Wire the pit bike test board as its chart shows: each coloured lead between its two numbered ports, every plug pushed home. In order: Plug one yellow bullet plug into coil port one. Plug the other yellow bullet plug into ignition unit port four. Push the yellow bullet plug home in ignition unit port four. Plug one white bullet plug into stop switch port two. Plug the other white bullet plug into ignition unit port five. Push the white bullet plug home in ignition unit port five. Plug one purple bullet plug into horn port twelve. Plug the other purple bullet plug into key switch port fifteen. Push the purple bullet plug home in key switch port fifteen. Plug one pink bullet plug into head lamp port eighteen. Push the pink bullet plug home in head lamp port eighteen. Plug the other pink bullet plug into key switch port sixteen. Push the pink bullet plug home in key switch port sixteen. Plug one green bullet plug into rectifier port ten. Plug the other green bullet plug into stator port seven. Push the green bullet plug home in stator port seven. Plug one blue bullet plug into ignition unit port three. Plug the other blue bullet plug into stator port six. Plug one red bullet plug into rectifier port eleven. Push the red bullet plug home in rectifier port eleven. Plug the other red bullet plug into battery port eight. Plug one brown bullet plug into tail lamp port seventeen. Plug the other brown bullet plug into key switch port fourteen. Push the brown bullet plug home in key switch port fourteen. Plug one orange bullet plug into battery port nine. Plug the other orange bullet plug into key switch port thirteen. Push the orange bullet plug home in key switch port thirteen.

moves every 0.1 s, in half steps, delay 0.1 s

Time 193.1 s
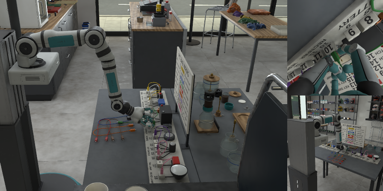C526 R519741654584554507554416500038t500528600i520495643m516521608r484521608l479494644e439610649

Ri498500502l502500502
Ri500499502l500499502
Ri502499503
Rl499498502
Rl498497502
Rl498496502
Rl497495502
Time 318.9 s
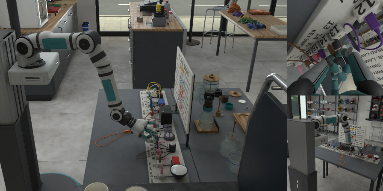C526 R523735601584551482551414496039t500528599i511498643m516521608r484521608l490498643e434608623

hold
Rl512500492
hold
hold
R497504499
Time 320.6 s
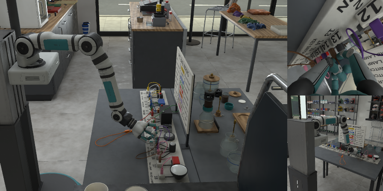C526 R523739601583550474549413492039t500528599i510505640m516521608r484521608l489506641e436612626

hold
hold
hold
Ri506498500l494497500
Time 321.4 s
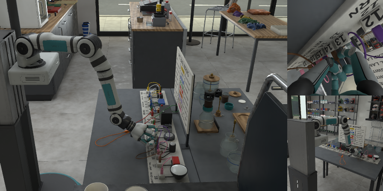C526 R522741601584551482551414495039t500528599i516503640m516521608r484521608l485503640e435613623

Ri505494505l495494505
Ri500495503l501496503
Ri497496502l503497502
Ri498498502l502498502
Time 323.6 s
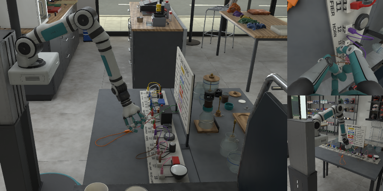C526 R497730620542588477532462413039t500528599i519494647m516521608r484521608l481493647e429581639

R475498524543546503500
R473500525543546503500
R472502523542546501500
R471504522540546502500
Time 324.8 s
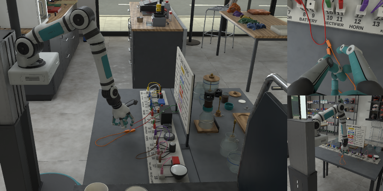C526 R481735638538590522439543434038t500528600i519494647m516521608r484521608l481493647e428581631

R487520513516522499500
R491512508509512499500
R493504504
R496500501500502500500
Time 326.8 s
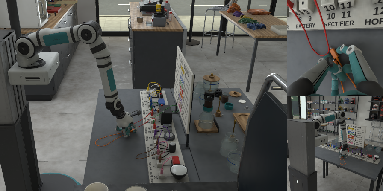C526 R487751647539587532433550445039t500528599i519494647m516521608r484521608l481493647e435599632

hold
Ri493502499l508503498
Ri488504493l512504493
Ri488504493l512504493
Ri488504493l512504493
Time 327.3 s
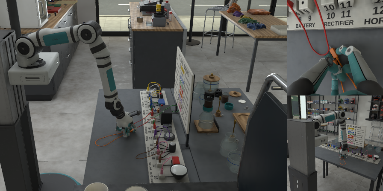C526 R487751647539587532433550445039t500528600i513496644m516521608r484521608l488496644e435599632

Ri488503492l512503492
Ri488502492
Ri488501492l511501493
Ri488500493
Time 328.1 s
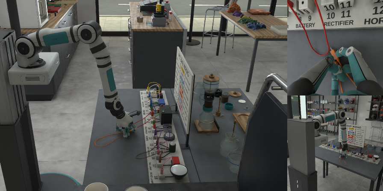C526 R487750647539587532433550445039t500528599i512498643m516521608r484521608l489499642e435599632

R497428502495490496500
R493400507492478496500
R488380515487464492500
R484372520482452488500
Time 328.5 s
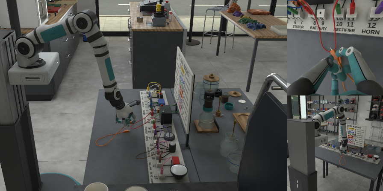C526 R486733648538587532441550436039t500528599i512498643m516521608r484521608l489499642e430585633

R480368525480446487500
R479368526478444486500
R477368527480442484500
R478368529481442482500
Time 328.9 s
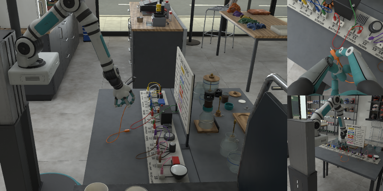C526 R481701654534588533483541410039t500528599i512498643m516521608r484521608l489499642e410557640

R478368529480442480500
R477368527478442478500
R479368526480442477500
R480368525479442476500
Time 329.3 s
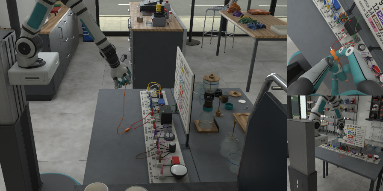C526 R477672660535587534529525408039t500528600i512498643m516521608r484521608l488499642e387541645

R483368521480444473500
R486368514480448470500
R490370499480454470500
R492378484480460470500
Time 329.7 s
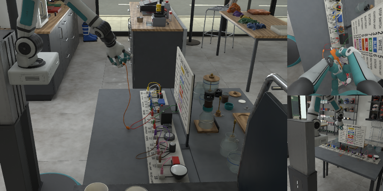C526 R474643663541584535565500424039t500528599i512498643m516521608r484521608l488498642e364534648

R489400469481470472500
R487426458483480475500
R486458454486488483500
R488482453488494489500
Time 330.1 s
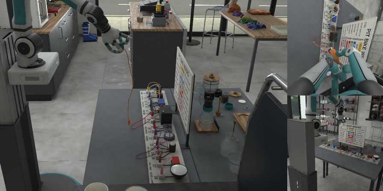C526 R472627656550580533575479437038t500528600i512498643m516521608r484521608l488498642e351534649

R488496453488496493500
R487500451489496495500
R487500451489496495500
R488502453489498495500
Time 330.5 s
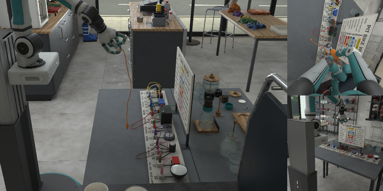C526 R470626646553580528576470442039t500528599i512498643m516521608r484521608l488498642e347534650

R488514453489496498500
R488532453489494502500
R490564459487492506500
R494594466485492510500
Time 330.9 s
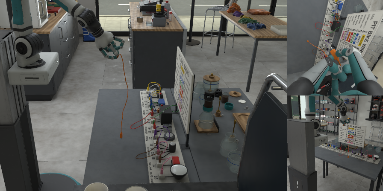C526 R467632636553582524578465447039t500528600i512498643m516521608r484521608l488498642e348534650

R502610482483494511500
R513616501481498508500
R532614522476496504500
R546604537474492500500
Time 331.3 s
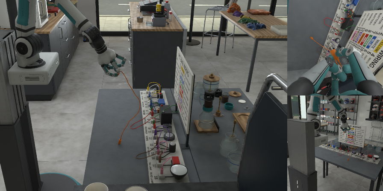C526 R469657634546588514582464456039t500528599i512498643m516521608r484521608l488498642e363534645

R551584541476490497500
R547568538478490493500
R543560536479490490500
R550572543477488487500
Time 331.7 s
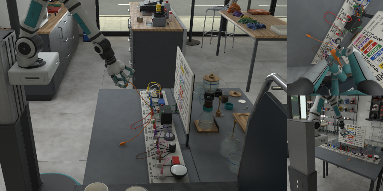C526 R481677643548588501584454471039t500528600i512498643m516521608r484521608l488498642e388542646

R564586553475486480500
R570594559476486475500
R571594561483484471500
R566594557488482467500
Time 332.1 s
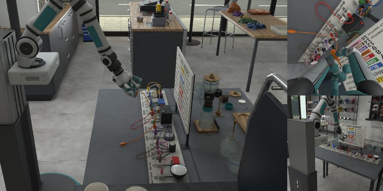C526 R496698654562578493577438489039t500528599i512498643m516521608r484521608l488498642e411557654

R563592552494482466500
R561588548500484467500
R557584546503484469500
R549570537505486475500
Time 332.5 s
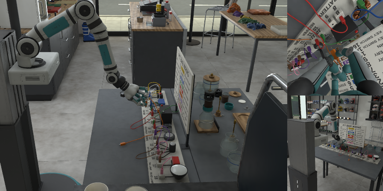C526 R510717665579562499562421500039t500528599i512498643m516521608r484521608l488498642e429582661

R539554530505488482500
R525532520502492489500
R512516511501496494500
R505504504
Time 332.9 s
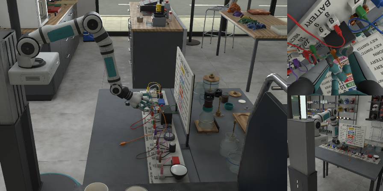C526 R516726670583555505555417502038t500528600i512498643m516521608r484521608l488498642e434593662

hold
hold
R503522498
R509544499
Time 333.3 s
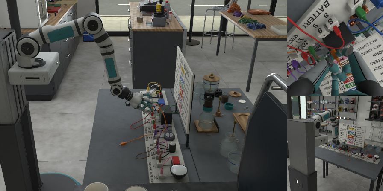C526 R517727671584555506555416502039t500528599i512498643m516521608r484521608l488498642e434594662

R506544498
R500532500
R497524499
R497520499
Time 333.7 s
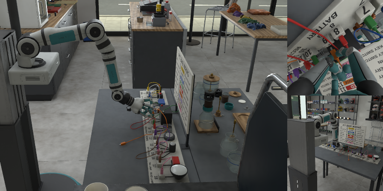C526 R518736671584555506555416502038t500528600i512498643m516521608r484521608l488498642e436603662

R498514497
R499512498
R499512498
R499512498
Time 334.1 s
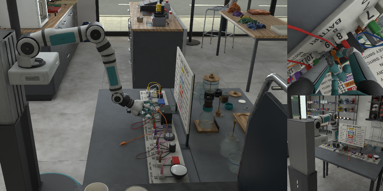C526 R518739671584554506554416502039t500528599i512500642m516521608r484521608l489500642e437607663

hold
hold
hold
R497510495500488500500
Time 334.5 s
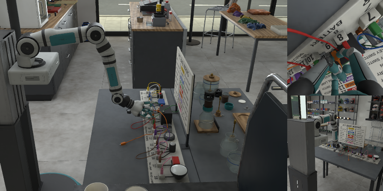C526 R518740671584554506554416502039t500528600i512501642m516521608r484521608l489502641e437608663

R497512495500476500500
R497512492501470502500
R499512491501468502500
R499512491501466502500
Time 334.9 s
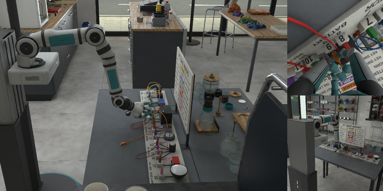C526 R518741670581554523552416512039t500528599i513504641m516521608r484521608l489503640e439609654

R498510494501466502500
R498510494498468501500
R498510494498472501500
R498508497501490502500
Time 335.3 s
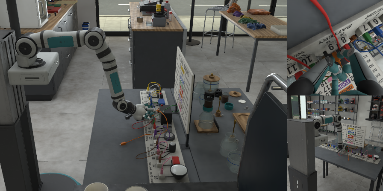C526 R518741670575554539549416523039t500528599i513504641m516521608r484521608l489503640e439611647

R496506501501508502500
R495506503500522500500
R496506505498532501500
R496506505499536503500
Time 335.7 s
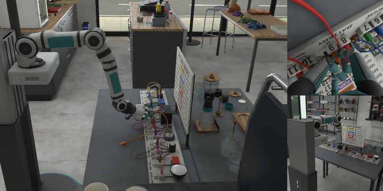C526 R518742670579554530551416517039t500528599i512503641m516521608r484521608l489503641e439611651

R496508505499536503500
R496510505498536501500
R495510503500534500500
R496512501501516502500
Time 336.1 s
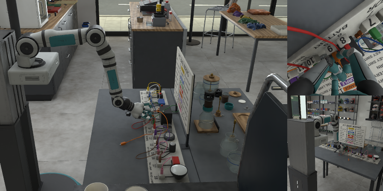C526 R518742671584554511554416505039t500528599i511503640m516521608r484521608l487505641e438610659

R496512498499498503500
R497506495498486501500
R498500494498480501500
R498496494501478502500
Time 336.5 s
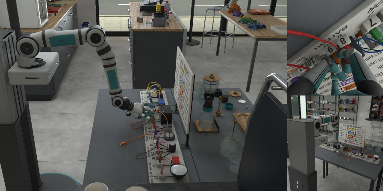C526 R518742671583554514553416507038t500528600i511503641m516521608r484521608l487505641e438611660

R498496494501478502500
R497496495
hold
R496500498500498500500
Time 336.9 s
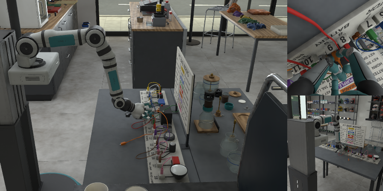C526 R518741670581554523553416513039t500528599i512500642m516521608r484521608l488502642e439610654

hold
hold
Ri506498500l494498500
Ri505497500l495497500
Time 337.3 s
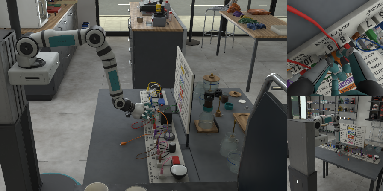C526 R518741670581554524552416513038t500528600i512500642m516521608r484521608l488501642e439610654

Ri505496500l495496500
Ri505497500l495496500
Ri506497503l494496503
Ri503498503l498497503
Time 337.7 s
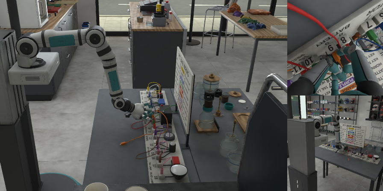C526 R518742670581554524553416513039t500528599i518496642m516521608r484521608l482497641e439610653

Ri499498502l501498502
Ri498499502l502499502
Ri499499502l501499502
Rl500499502
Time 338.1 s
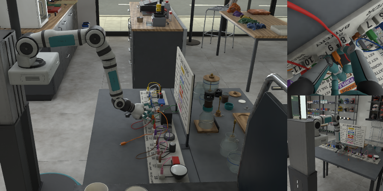C526 R518742670581554524553416513038t500528600i519495646m516521608r484521608l481494646e439610653

Ri501499501
Ri501498502
R497498499i502497502
R488488496499500503500i503496502
R475478490499500506500i503495502
R457462478491500516500i501498500
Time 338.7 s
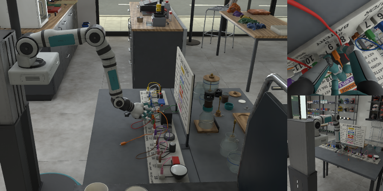C526 R516740670580555524554417514039t500528599i520492648m516521608r484521608l481494646e438608653

R446450466484500527500i499501499
R453454454477498534500i499503499
R463470448472494540500
R474480446470492541500
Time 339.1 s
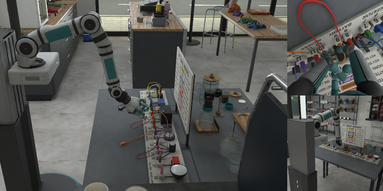C526 R506732662566573516569432525038t500528600i520493647m516521608r484521608l481494646e434591651

R478486445470492541500
R479490447471492543500
R480490448474492544500
R480494448475490545500
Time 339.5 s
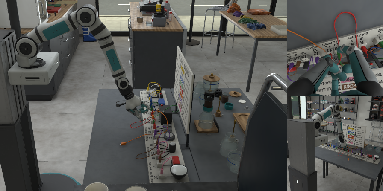C526 R499730649536593499584468543039t500528599i520494647m516521608r484521608l481494646e429581649

R482496447475492545500
R480498448478492546500
R480502448480492547500
R482506447482494548500
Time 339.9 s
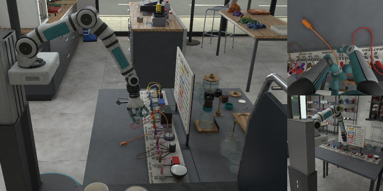C526 R495730639508599486586500550039t500528600i520494647m516521608r484521608l481494646e431584648

R479512447483496550500
R479520447486500548500
R480528451489500541500
R485530462492500532500
